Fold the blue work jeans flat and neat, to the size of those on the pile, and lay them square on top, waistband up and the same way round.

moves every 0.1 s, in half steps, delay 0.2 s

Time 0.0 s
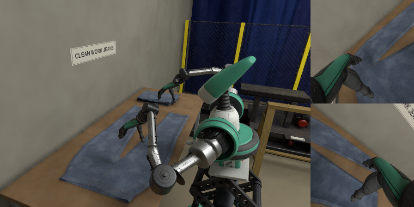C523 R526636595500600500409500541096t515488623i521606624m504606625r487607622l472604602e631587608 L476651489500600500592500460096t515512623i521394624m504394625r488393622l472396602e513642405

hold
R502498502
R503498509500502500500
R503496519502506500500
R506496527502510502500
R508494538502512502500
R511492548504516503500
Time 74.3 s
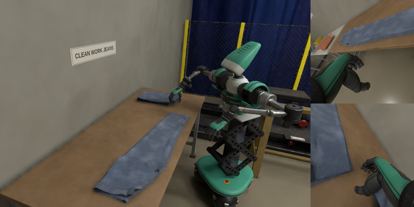C523 R553680692500600499407500464060t514510625i521584625m504584626r487584622l472587609e623626772 L600679547499600501594500533059t515490625i521416626m504416626r487416622l473415609e705626529

R483500505500478500500 L489498583500492500500
R481498505498478500500 L488498587500492500500
R481500503498476500500 L488498591500492500500
R484500501498476498500 L487498595502490500500e405502497
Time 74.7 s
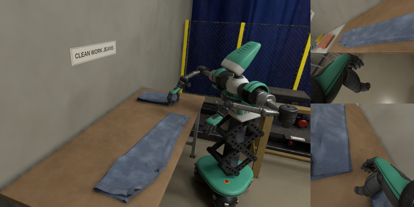C523 R549679693501600498413500450060t514509625i521584625m504584626r487585622l472587609e623626772 L598679564499600502592501539059t515490625i521416626m504416626r487415622l473413609e694627527

R484500501498474498500 L487500597502490500500e394500503
R486498502498474500500 L485498597500490500500
R486500500498474500500 L484500599500490500500
R488498498498474500500 L484498601502490500500
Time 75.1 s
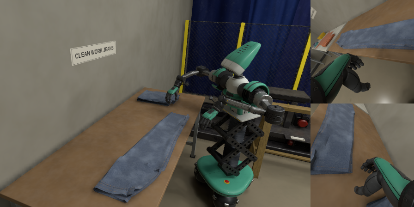C523 R546680693503600498424501435060t514509625i521584625m504584626r487585622l472587609e621627772 L595679584498600503589501545059t515490625i521416626m504416626r487415622l473413609e673627528

R490500496498472500500 L484500603502490500500
R493500495498472500500 L484500603500490500500e377504563
R495502495498472498500 L482500602500490500500e385502573
R495502495498474498500 L482500600502490502500e398506579
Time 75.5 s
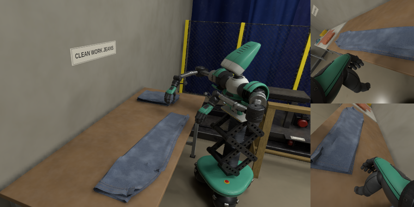C523 R544680692504600497440500420060t514509625i521584625m504584626r487585622l472587609e618627770 L591679607498600503585500553059t515490625i521416626m504416626r487415622l473413609e647629537

R497504491498474498500 L484502601504490503500e407496587
R500506490498474498500 L484506599502488502500e415470592
R500508490499474496500 L483508596502488502500e426446598
R500510490499476496500 L483512593502490502500e440454596
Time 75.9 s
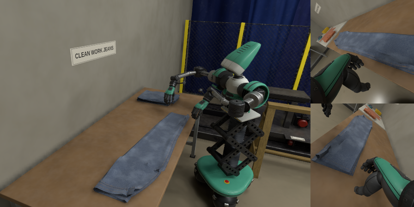C523 R543681691506600497454500411060t514509625i521584625m504584626r487585622l472587609e614628768 L588679626496600505581500559059t515490625i521416626m504416626r487415622l473413609e628627555

R502514488498476498500 L484516589504490503500e451484591
R502516486498476498500 L485518585504490503500e460508587
R502516486498478498500 L485518583504492503500e468518584
R503512484498480498500 L484516578503492505500
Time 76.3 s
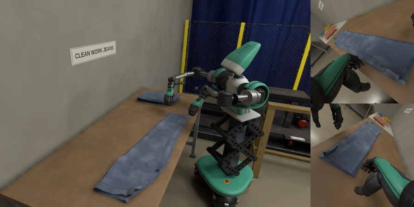C523 R543684688509600497472500404060t514509625i521584625m504584626r487585622l472587609e610629765 L584683647494600506576500565059t515490625i521416626m504416626r487415622l473413609e617623574

R506514487500480498500 L486518575503492505500
R506514487500480498500 L489516569504492503500e489530569
R504514486500484498500 L488516563502494502500e494530564
R506512487498486498500 L489514555502494502500e497534556
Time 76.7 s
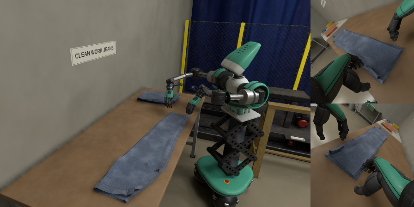C523 R544687686511599498486500401060t514509625i521584625m504584626r487585622l472587609e606630761 L581686662493599507572500570059t515490625i521416626m504416626r487415622l473413609e613628590

R506510489498488498500 L492514547502496502500e499534546
R503504494500492498500 L495508530e502526527
R500500498
L500498500
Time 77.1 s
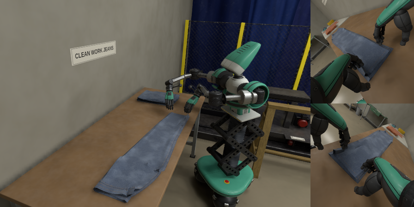C523 R545688684512599499493500400060t514509625i521584625m504584626r487585622l472587609e603631759 L580689670492599507570501571059t515490625i521416626m504416626r487415622l473413609e613634600

L502500498502500500500
hold
R500504498498500502500 L500504498500500502500
R499510496496500501500 L500510498497500504500
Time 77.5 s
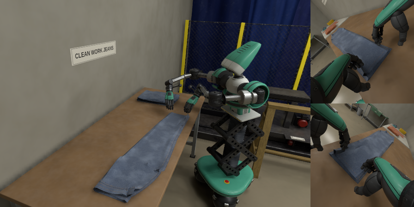C523 R545689684512599499493500400060t514509625i521584625m504584626r487585622l472587609e603631759 L580689670491599508570500571059t515490625i521416626m504416626r487415622l473413609e613634600

R499516496494500499500 L500514498495500503500
R499518496494500499500 L502518498495500503500e501518506
R499520496492500501500 L503520496495500505500e503526505
R499520496492500501500 L503522496495500507500e503528505
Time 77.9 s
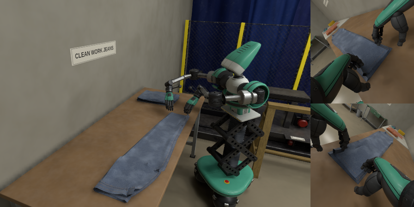C523 R545691683512599496493496400060t514509625i521584625m504584626r487585622l472587609e603632759 L580692669489599506570504571059t515490625i521416626m504416626r487415622l473413609e613636601

R499520496492500501500 L500520498495500507500e505524507
R499524496494500501500 L502524498495500505500e505526507
R498524498 L500524498e505524505
R500524498 L500524498e506526501
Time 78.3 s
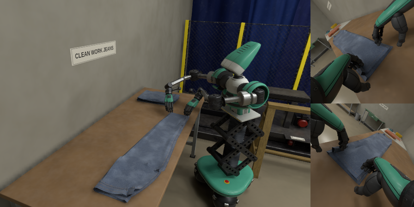C523 R544696682512599490493491401060t514509625i521584625m504584626r487585622l472587609e603634759 L580696668485599502570509571059t515490625i521416626m504416626r487415622l473413609e614641602

R500520498 L500520498e506524499
R500520498 L500518498e506524499
R500516498 L500516500e506522499
R500514498 L500514500e506520501
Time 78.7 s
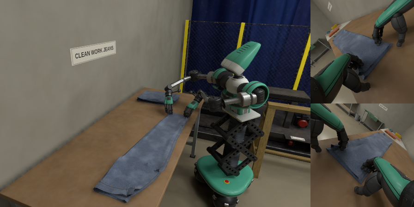C523 R544700681512599490493491401060t514509625i521584625m504584626r487585622l472587609e602636758 L580701668485599502570510571059t515490625i521416626m504416626r487415622l473413609e615646602

Le504516501
Rt501501500
Lt500502500
Lt500503500
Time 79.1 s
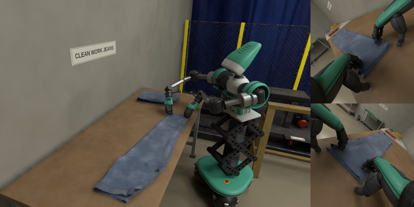C523 R544701681511599491493491401061t514508624i521584625m504584625r487585622l472587609e602636757 L580701668485599503570509571058t515489624i521416626m504416626r487415622l473413609e616649601

Rt500502500r500498500l500498500 Lt501500500i500502500m500502500r500502500l500502500
R500512498500500498500t500507500i500497500m500498500r500494500l500494500 L496512497498500500500t500495500r500506500l500506500
R501512496502500498500t501515499i500493499m500496499 L494512497500500498500t501489500i500505500m500503500e507514497
R501512494t502527497i500487499m500493499 L493512495t501479498i500509499m500506499l500504500e509520497
Rt502531494i500485498m500491499r500497500l500498500 L493512493t502473496i500512499m500508499r500502500e506518499
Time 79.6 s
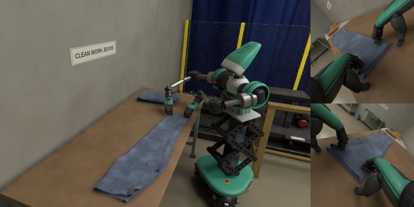C523 R544701681511599492493493401060t515509624i521583625m504584625r487581622l472582609e602636757 L580701668486599503570508571057t515489624i521418626m504417626r487419622l473418609e616649601

R498510498498500500500t502524494i500485498m500489499r500494500l500494500 L493510493498500502500t502469491i500516497m500511498r500504500l500504500e504512501
R500508500t499485503i500503501m500497502r500498500l500499500 L496508497498500502500t499511502i500499501m500501501r500502500l500501500
R500508500500500498500t498474505i500509502 L498506500498500502500m500501502
R500508498500500498500t497473504i500509502m499497502r500500499l501500500 L498506500t498524505m500502502r500501500l500501500e504512499
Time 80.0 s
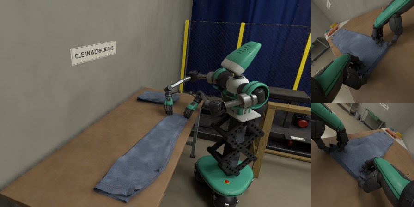C523 R544701679511599491493491401018t517539619i521568624m504576624r487575622l472577609e601636757 L579702667485599502569509571017t517460619i521432624m504424624r487424622l473422609e617652600

R500510498500500498500t499489501i500505501r500499500l500499500 L494508497t499512502
R500512498t499498501i500498500r500497500l500498500 L495508495500500500500t500506501i500501500r500503500l500503500
R500512500498500498500t500504500m501500500r500494500l500494500 L496510497t500503501i500503500m500502500l500503500
R500512498t501513498i500493498m500498499 L496510497498500502500t500500501i500504499m500503500r500503500
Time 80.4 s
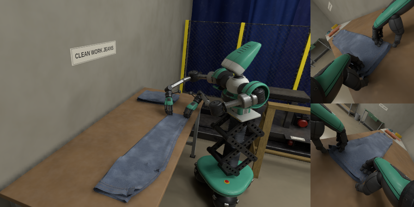C523 R544701679511599490493491401042t515518624i521577626m504573625r487575621l473577609e601636756 L578701666484599502569510571037t515477624i521425626m504426625r487425622l473423609e618653600

R501512496498500500500t502526494i500486497m500494498r500496500l500495500 Lt500497500m500501500r500506500l500506500
R499512494498500500500t502530492i500485497m500493498 L495510495496500501500t501488497i500507498m500503499r500506500l500506500
R499508496496500499500t503533486i499481495m500489498r500497500l500497500 L493512495t502475493i500512497m500506498
R498508498t503524488i499483495m500489498r500495500l500495500 L493510493495500503500t504463486i499518495m500510497e504510501
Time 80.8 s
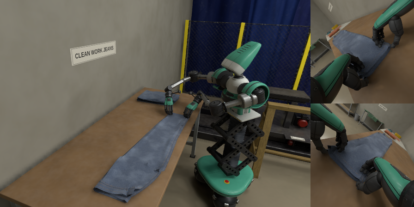C523 R544701678511599489493489401019t516534621i521567624m504570624r487569621l472571609e601637756 L578701666484599501569511571034t515478624i521429625m504428625r487430622l472428609e617653600

R500508500498500500500t501513494m500490498r500494500l500494500 L496506497497500504500t504468485i499518495m500510498r500502500l500502500e504510501
R500506498498500500500t501510496i500488497m500493499r500495500l500494500 L498506498497500504500t503479489i499514495m500510498r500504500l500504500e504508501
R500506498496500499500t501508497i500489497m500495500r500496500 L496504497t503482491i500515495r500504500l500505500e504506501
R499508496496500499500t500507498i500490497r500496500l500496500 L496504497498500502500i500516495m500509498r500504500l500505500e504510501
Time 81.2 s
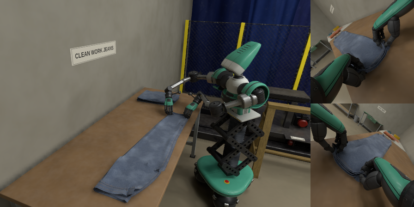C523 R544701677511598486493487401000t517548617i520561623m504562623r487564621l472566609e601637756 L577702665481598498569514571001t516453618i521439623m504436623r487434622l472432609e618654600

R499508496496500499500t500506499m501496500r500496500l500497500 L494506497495500503500t503484491i500515495r500503500l500504500e506514503
R499508496496500499500t500508497i499489497m501495499l500497500 L496506497495500503500t502482491i499517495m500509498r500504500l500504500e506514503
R499508496494500499500t501510495i499488496r500498500 L494506497495500503500e504508503
R501508496494500499500t501514493i499485495m500494499r500498500l500498500 L495506495495500503500t503479489i499518493m500509497r500503500l500502500
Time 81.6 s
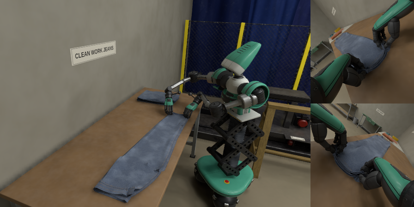C523 R544701676510598483493484402000t517548619i521561624m504559623r487559621l472561609e601638756 L576702664479598496569518571000t517454619i521439624m504438623r487439622l472438609e619656601

R501508496494500499500t502518491i499483493m500494498 L495506495497500504500t503476487i499519492m501510497r500503500l500502500
R501506496 L495506495t503477488
Rt502517492i499483494r500499500l500499500 Lt502479489i498518493l500502500
Rt501515493i500483494m500495499r500499500l500499500 Lt501481491i497517494r500502500l500502500
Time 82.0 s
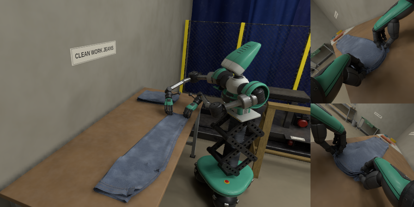C523 R544701675510597479493479402000t517548619i521561625m504557623r487557621l472559609e602638757 L576702664476597493568521570000t518454620i523440625m504440624r487443622l472441609e619656601

Rt502518490i500481493m500494498r500498500l500498500 Lt502479489i497519493
Rt502521488i499479492m500493498 Lt502476487i498521492m500510496
Rt503523487i498478491m501492497 Lt503474485i499522491m500511496l500501500
Rt503524485i498477490r500499500 Lt503473484i499523490m500512496r500501500
R498508500t504525485i499476490m501492497r500499500l501499500 Lt503472483i497524489m500513495r500502500l500502500
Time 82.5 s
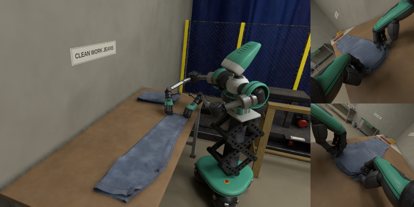C523 R544701675510597478493479402000t517549619i521561625m504555623r487554621l472557609e602638757 L576702664476597494568521570000t518454620i523440626m504440625r487445622l472443609e619656601

Ri500475490
R500508500r500499500 Lt504472483i499525489
Ri498475489m500491496r500499500l500499500 Lt503471483r500502500
Rt505525485i500474489l500499500 L498508498
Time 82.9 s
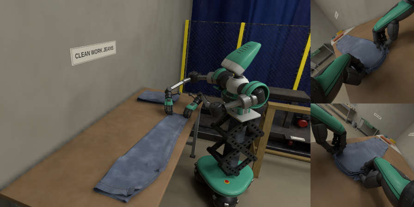C523 R544701675510597478493479402000t516550619i520561626m504555623r487554621l473556609e602639756 L575702664476597493568522570000t518453620i523440626m503441625r487446622l472445609e619656601

hold
Lm502513495l500501500
Rr500499500l500499500 Lt504471482
Rt503524484m501491497
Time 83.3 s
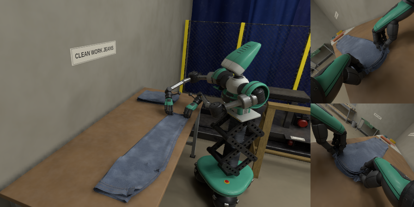C523 R544701675510597478493479402000t517551619i524560626m503554623r487553621l473555609e602639756 L575702664476597494568522570000t516453621i519439626m503441625r487447622l472445609e619656601

Li501527488
hold
Rt503525484r500499500l500499500
Lt503471482m501513494
Ri495475489
Rm501491496
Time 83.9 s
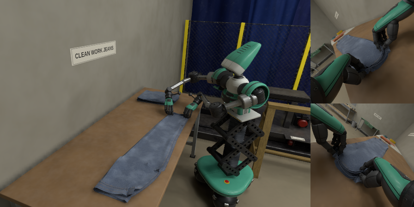C523 R544701674510597478493479402000t517551619i525560626m503554623r487551621l472553609e602639756 L576702663476597493568522570000t518452621i521439626m503442625r487448622l472446609e619656601

hold
Ri495475489
hold
Li498527488
Ri497474488
hold
Lr500501500l501501500
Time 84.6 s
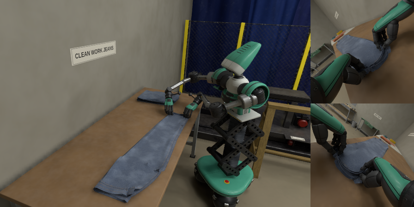C523 R544701674510597478493479402000t516551619i522560626m503554623r487551621l472553609e602639756 L576702663476597493568522570000t519452621i522439626m503443625r487448622l472446609e619656601

hold
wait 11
R498500502e498490500 L498498498503500496500
R498488500504500499500 L498488498503500494500
R497478495508500499500 L497476495505500495500e492480489
